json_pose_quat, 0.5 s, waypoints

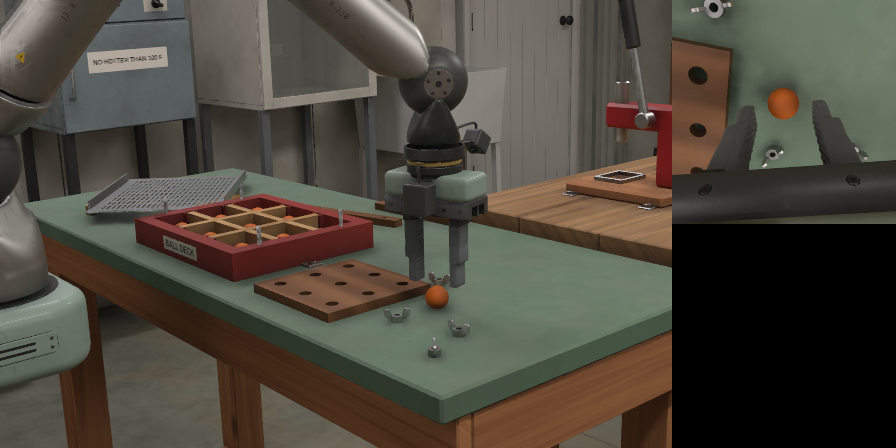R 451 -354 45, 0 0 -100, 27 -96 0, 44. Base. Camera -276 -1129 369, 58 78 -24, 79 -61 -5
{"arm": {"position": [0.451, -0.354, 0.045], "rotation": [0.001, 0.991, 0.136, -0.001], "gripper": 0.044}, "base": [0.000, 0.000, 0.000]}

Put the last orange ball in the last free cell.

{"arm": {"position": [0.452, -0.353, 0.019], "rotation": [0.000, 0.990, 0.138, 0.000]}, "base": [0.000, -0.001, 0.000]}
